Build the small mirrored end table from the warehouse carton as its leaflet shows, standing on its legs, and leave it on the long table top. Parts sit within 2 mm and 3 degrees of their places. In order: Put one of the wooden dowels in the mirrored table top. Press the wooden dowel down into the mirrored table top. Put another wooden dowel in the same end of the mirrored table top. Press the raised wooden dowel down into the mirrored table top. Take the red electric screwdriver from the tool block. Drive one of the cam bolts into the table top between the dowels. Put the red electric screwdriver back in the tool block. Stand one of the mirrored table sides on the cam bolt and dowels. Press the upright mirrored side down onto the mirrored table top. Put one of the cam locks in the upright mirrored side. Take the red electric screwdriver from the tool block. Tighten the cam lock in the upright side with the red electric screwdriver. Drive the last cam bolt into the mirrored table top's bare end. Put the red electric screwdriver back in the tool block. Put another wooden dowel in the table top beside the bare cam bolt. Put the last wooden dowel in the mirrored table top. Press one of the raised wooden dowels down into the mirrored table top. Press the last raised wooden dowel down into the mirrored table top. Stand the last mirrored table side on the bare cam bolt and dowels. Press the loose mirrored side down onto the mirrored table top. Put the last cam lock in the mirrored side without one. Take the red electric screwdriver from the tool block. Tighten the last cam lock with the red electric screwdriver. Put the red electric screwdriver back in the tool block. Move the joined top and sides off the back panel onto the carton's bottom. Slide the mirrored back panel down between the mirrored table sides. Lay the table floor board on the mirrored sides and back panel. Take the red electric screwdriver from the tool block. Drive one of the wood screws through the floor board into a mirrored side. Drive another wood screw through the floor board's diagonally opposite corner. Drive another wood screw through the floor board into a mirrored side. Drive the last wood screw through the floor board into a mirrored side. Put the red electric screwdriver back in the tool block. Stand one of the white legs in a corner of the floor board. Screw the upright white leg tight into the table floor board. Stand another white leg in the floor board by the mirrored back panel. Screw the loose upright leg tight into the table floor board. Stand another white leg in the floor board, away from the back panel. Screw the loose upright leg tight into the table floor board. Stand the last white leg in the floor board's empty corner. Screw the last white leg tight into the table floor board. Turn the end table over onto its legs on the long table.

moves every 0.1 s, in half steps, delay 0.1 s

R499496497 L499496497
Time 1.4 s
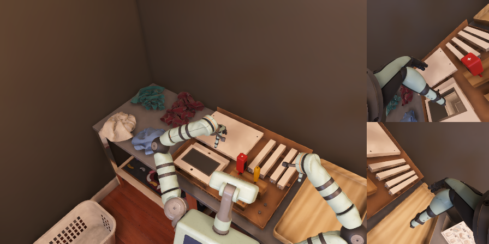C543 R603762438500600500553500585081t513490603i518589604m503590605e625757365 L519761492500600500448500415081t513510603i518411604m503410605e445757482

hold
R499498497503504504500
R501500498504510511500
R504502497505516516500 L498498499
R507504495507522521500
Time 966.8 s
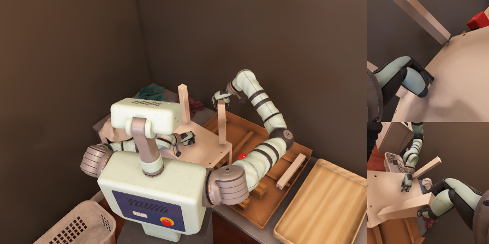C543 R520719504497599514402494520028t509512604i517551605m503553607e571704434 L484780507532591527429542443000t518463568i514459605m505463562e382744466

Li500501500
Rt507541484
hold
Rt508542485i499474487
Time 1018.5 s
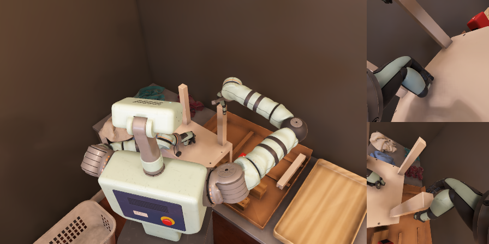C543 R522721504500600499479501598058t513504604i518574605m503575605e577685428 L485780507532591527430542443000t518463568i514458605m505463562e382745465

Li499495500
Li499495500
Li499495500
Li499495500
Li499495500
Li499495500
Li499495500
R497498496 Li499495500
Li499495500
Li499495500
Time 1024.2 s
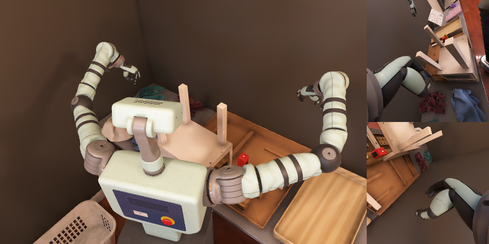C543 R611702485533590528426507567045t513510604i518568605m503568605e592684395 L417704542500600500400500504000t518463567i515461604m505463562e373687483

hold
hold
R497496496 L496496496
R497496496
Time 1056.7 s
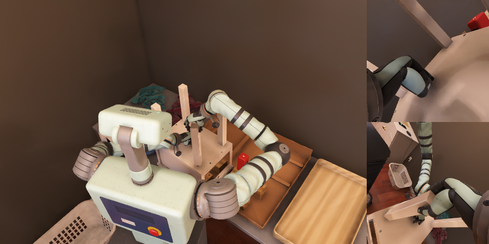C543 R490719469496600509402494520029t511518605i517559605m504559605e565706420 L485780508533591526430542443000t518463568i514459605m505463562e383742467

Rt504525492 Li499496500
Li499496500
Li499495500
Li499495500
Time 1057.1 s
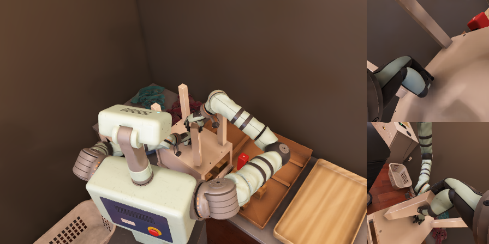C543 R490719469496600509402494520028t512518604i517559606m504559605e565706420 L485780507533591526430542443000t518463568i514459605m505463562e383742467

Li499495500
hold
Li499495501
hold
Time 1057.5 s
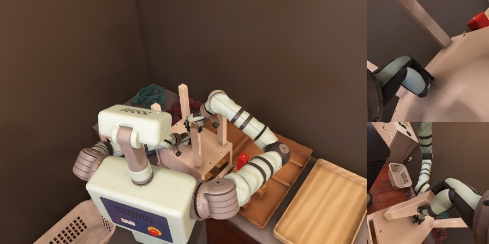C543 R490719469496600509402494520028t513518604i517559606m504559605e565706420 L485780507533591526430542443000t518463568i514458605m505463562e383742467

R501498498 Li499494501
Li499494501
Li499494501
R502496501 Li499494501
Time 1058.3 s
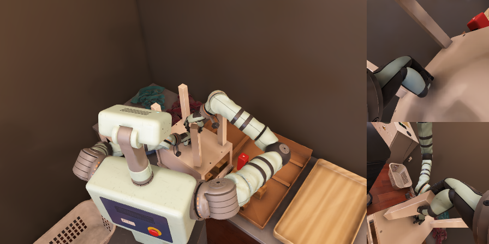C543 R490719469496600509402494520028t513518604i517559606m504559605e565706420 L485780507533591526430542443000t518463568i514458605m505463562e382742467

R502502501e497510501 Li499494501
R501502503 Li499494501
R503500504 L503516504i499494501
R503500504 Li499494501
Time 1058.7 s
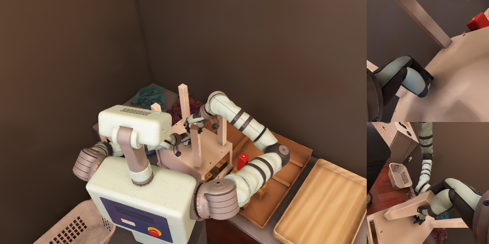C543 R490720469496600509402494520028t513518604i517559606m504559605e565708420 L485780507533591526430542443000t518463568i514458605m505463562e382743467

Li499494501
Li499494501
Li499494501
Li499494501
Li499494501
Li499494501
hold
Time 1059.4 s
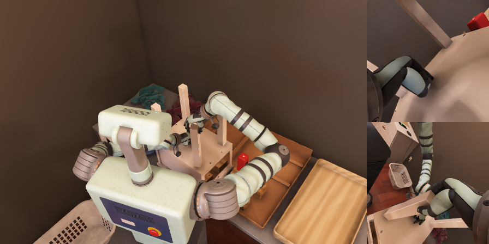C543 R490720469496600509402494520028t513518604i517559606m504559605e564708420 L485780507533591526430542443000t518463568i514457605m505463562e382742467

Li499493501
Li499493501
Li499493501
R501502503 Li499493501
R502506505500498500500 Li499494501
R502506505500484500500 Li499494501
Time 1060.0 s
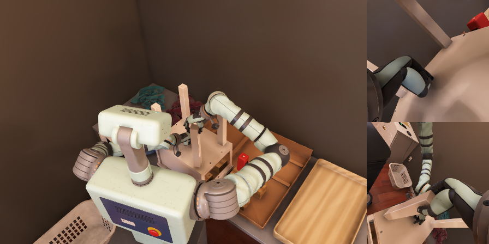C543 R489720469496599509402494520028t513518604i517559606m504559605e564708420 L485781507533591526430542443000t518463568i514457605m505463562e382742467

R503504504499468502500 Li499494501
R503504504499460502500 Li499494501
R504504506500462500500 Li499494500
R504504504498476499500 Li499494500
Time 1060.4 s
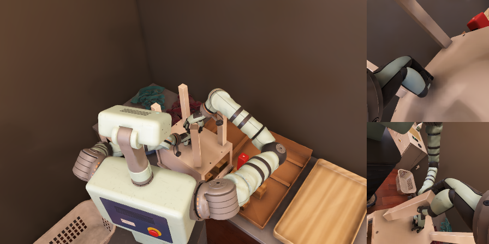C543 R489720469493599508400493494028t513518604i517559606m504559605e561708423 L485781507533591526430542443000t518463568i514457605m505463562e382743467

R503504504498498499500 Li499494500
R501504503501540498500t501524493i501484495 Li499494500
R501506503501578498500e529504468 Li499494500
R502506501500594500500 Li499494500
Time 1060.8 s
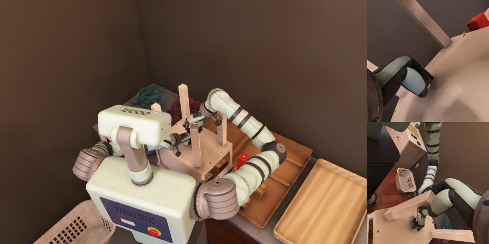C543 R489720469496600509401495512028t512518604i518559605m504559605e563708422 L485781507533591526430542443000t518463568i514457605m505463562e382743467

R501504503499598502500e524478478 Li499494500
R500504504499598502500 Li499495500
R499506506500598500500 Li499495500
R499504506500598500500t505525493i499486496e481440529 Li499495500
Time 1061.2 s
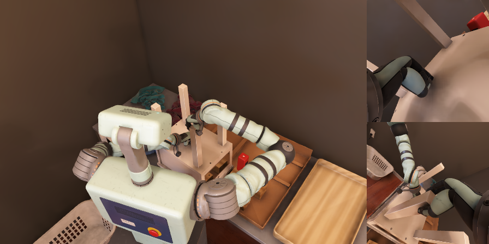C543 R489720469502600509435495575028t511518604i518558605m504559605e567702418 L485781507533591526430542443000t518463568i514457605m505463562e382742467

R502504505500598500500 Li499495500
R501504507500598500500 Li499495500
R502504505500598500500 Li499495500
R502504505501598498500 Li499495500
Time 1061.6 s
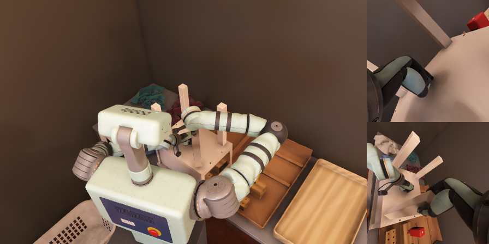C543 R489720470507600505502495600028t512517605i518558605m504559605e560685426 L485781507533591526430542443000t518463568i514457605m505463562e383742467

R504504506501600498500 Li499495500
R504504506498600499500 Li499495500
R504506504496598498500e378388502 Li499495500
R506506501497598496500e348374478 Li499496500
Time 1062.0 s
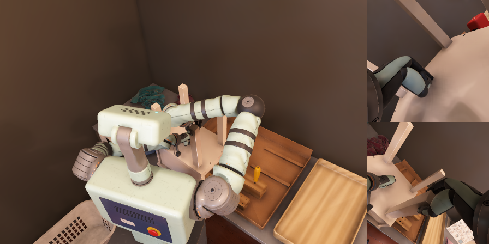C543 R489721470509600498570495572028t512518605i518558605m504559605e540660432 L485781507533591526430542443000t518463568i514457605m505463562e383742467

R508504502501592498500e341394466
R506502505503560499500e398448476 Li499496500
R505502507t505525492e462486492 Li499496500
R508500506e487494496 Li499497500
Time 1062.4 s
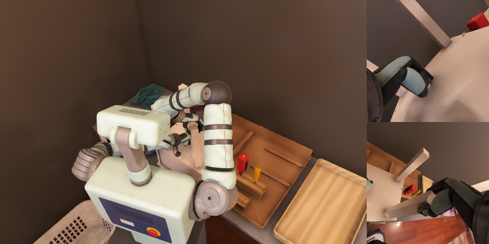C543 R489720470508600494596494526028t512518605i518558605m504559605e513639427 L484781507533591526430542443000t518463568i514456606m505463562e383743467

R507496504e487490494 Li499497500
R504492502500500500500e487490491 Li499497500
R502490501e487488489 Li499496500
R504488502e489488490 Li499496500
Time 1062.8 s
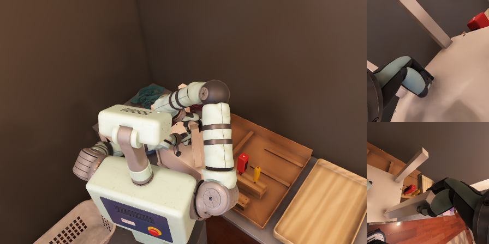C543 R490720470507600494596494526028t514518604i518559606m504559605e509637425 L485780507533591526430542443000t518463568i514457605m505463562e382742467

R504488502e489488490 L502516501i499496500
Li499496500
hold
Li499496500
Li499496500
Li499495500
Li499495500
Li499495500
Li499495500
R503496499t501524492i499484495 Li499496500
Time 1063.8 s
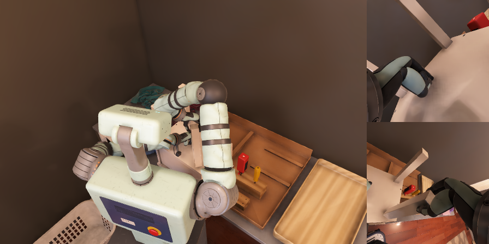C543 R490720470508600494596494526029t514518605i518559606m504559605e508636424 L485780507533591526430542443000t518463568i514457605m505463562e382742467

Li499496500
Li499496500
Li499496500
R504498502 Li499496500
Li499496500
Li499496500
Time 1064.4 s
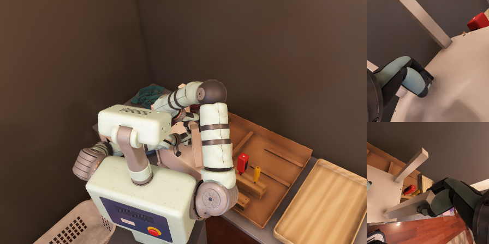C543 R490720470508600494596494526028t514518604i518559606m504559605e508636424 L485781507533591526430542443000t518463568i514457605m505463562e383742467

Li499496500
Rt501523494i499485496m500492498 Li499496500
Rt500511498i500493498m500496499 Li499496500
Rt500499500i501500500m501500500 Li499496500
Ri500501500m500501500 Li499496500
Rt500499500i500502500m500502500 Li499496500
Rt500499500i500502500m500503500 Li499497500
Rt500497500i500503500m500503500 Li499497500
Rt500493500i500508500m500508500 Li499497500
Rt499489500i500513500m500513500 Li499497500
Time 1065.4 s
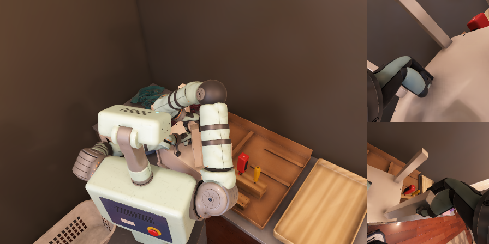C543 R490720470508600494596494526035t514515605i518562606m504562605e508636424 L485781507533591526430542443000t518463568i514457605m505463562e383742467

Rt499486500i500515500m500515500 Li499497500
Li499497500
Rt500494500 Li499497500
Li499497500
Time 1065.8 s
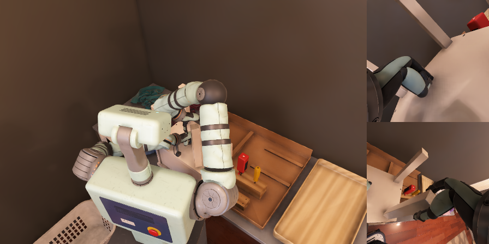C543 R490720470508600494596494526064t513501605i518578606m504577606e508636424 L485781507533591526430542443000t518463568i514457605m505463562e383742467

Li499497500
Li500497500
R503496499504502504500 Li500498500
R504492497508504511500e503480481 Li500498500
R505492498510498512500e506478479 Li499498500
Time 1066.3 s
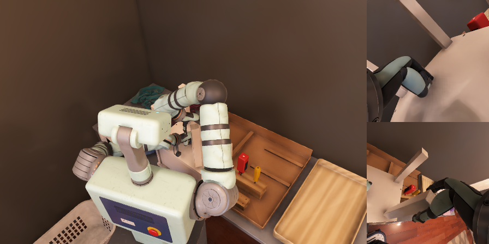C543 R490720470505600496597496525067t513499605i518579606m504579606e508634422 L485781507533591526430542443000t518463568i514457605m505463562e383742467

R504494500507488508500e518486487
R506498501502460505500
R505500503501426503500
R504500502500404500500
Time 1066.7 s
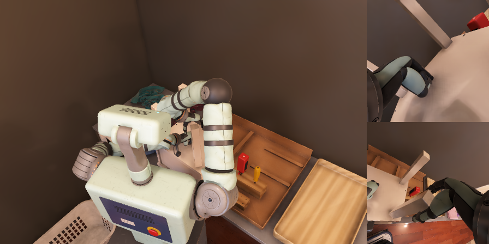C543 R490719470500600500589500546067t513499605i518579606m504579606e518632420 L485781507533591526430542443000t518463568i514457605m505463562e383742467

R504498500500396500500
R504498500499394502500e642558488 Li500498500
R504500502499396502500 Li500498500
R505500503501396503500 Li500498500
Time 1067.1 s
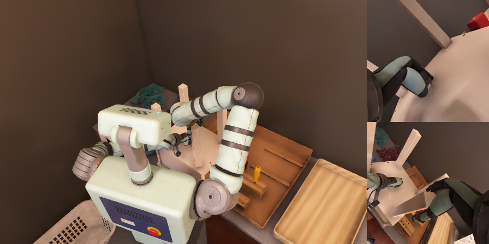C543 R489719469500600500540500592067t513499605i518579606m504579606e539639418 L485781507533591526430542443000t518463568i514457605m505463562e383742467

R504498502501396503500 Li500498500
R504498502500396500500 Li499498500
R503500504500396500500
R503500504499396502500
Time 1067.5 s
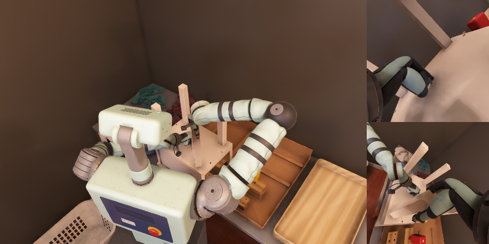C543 R490719469501600500463500593067t513499605i518579606m504579606e561654413 L485780507533591526430542443000t518463568i514458605m505463562e382742467

R502498505498396504500 Li499497500
R502498505498396504500 Li499497500
R501500503499394502500 Li499497500
R499500502499402502500 Li499497500
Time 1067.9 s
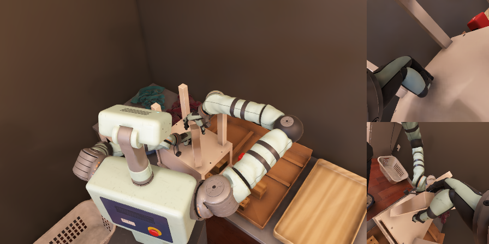C543 R490719470501600501404501530067t513499605i518579606m504579606e566674418 L485780507533591526430542443000t518463568i514457605m505463562e382742467

R499498502497416501500 Li499497500
R499498502497442501500 Li499497500
hold
hold
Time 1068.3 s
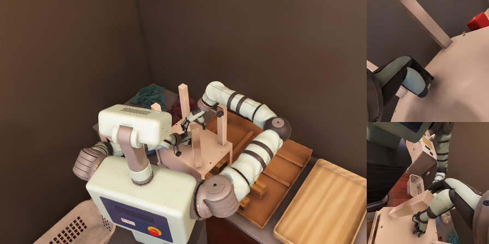C543 R490719470500600501402500479067t513499605i518579606m504579606e561679424 L485780507533591526430542443000t518463568i514458605m505463562e383742467

hold
hold
hold
Rt500499500i499501500
R502500501500498500500t500503500i499497500m500495500
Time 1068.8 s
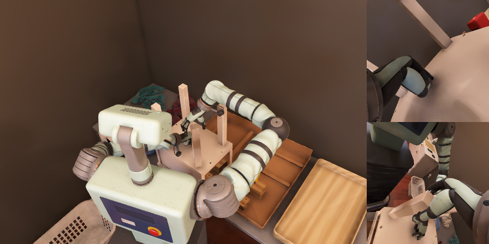C543 R490719470500600501403500477067t513499605i518579606m504579606e561679425 L485780507533591526430542443000t518463568i514457605m505463562e383742467

hold
hold
Rt500503500i500497500m500495500
Rt500503500m500495500
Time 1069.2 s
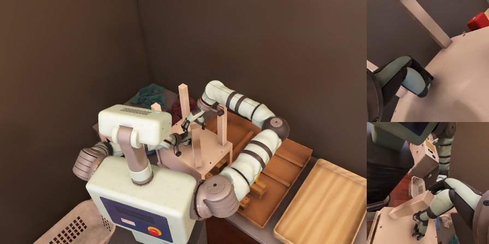C543 R490719470500600501403500476061t513502605i517576606m504574606e561680425 L485780507533591526430542443000t518463568i514457605m505463562e383742467

Rt500503500i500497500m500495500
Rt500503500i500497500m500495500
Rt500503500m500495500
Rt500503500i500497500m500495500
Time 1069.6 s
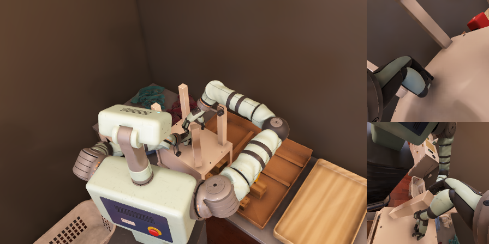C543 R490719470500600501403500476053t513505605i517573606m504568606e561680425 L485780507533591526430542443000t518463568i514457605m505463562e383742467

Rt500503500i500497500m500494500
Rt500503500m499494500
Rt500503500i500497500m499494500
Rt500503500i500496500m500494500
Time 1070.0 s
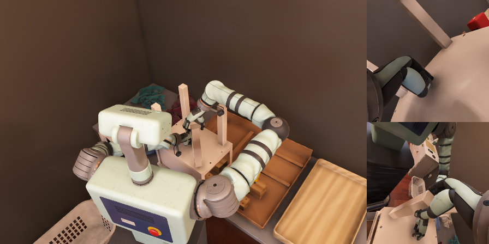C543 R490719470500600501403500476044t513508605i517570606m503561606e561680425 L485780507533591526430542443000t518463568i514457605m505463562e383742467

Rt500504500m500494500
Rt500504500i501495500m500494500
Rt500505500i501495500m500494500 Li500497500
Rt500500499i500494499m500499499 Li500497500
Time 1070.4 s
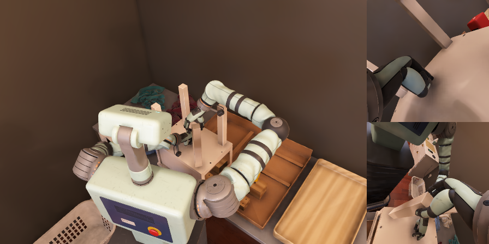C543 R490719470500600501403500476035t513511605i518564606m503555606e561680425 L485780507533591526430542443000t518463568i514457605m505463562e383742467

Ri500493500 Li500497500
Ri500494500 Li499497500
Ri500495500 Li499497500
Ri500494500
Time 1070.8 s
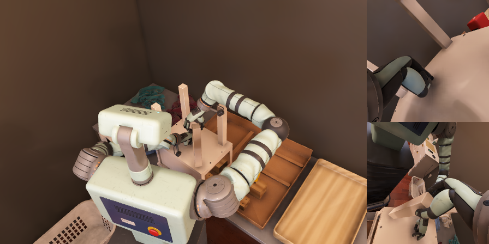C543 R490719470500600501403500476033t513511604i518557606m503556605e561680425 L485780507533591526430542443000t518463568i514457605m505463562e383742467

Ri500494500
Rt500504501i500499500
Rt500515499i499494498m500496499
Rt501526495i499488495m500493497 Li500497500
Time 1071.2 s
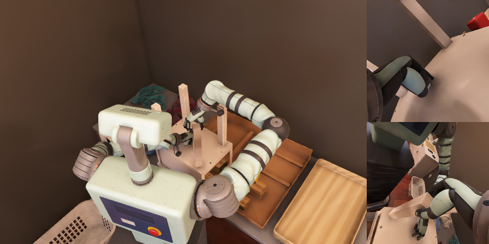C543 R490719470500600501403500476032t513511604i518555606m503555605e561680425 L485781507533591526430542443000t518463568i514457605m505463562e383742467

Rt502529492i499483493m501491496 Li500497500
Ri499482493 Li500497500
Rt502528492i499480493m501489496 Li499497500
Li499497500
Li499497500
